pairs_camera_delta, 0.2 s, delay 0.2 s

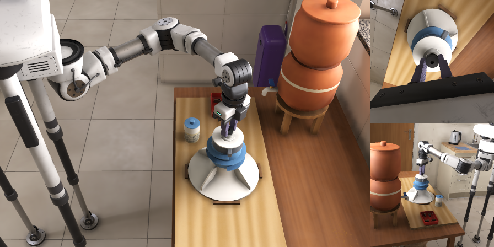R 136 19 1158, -1 69 72, 73 -48 48, 29. Camera 1078, 1 -70 -72

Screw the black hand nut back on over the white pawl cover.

position x=+0 y=+0 z=+0 rotation rx=+0.0 ry=+0.2 rz=+0.2 grip=+12
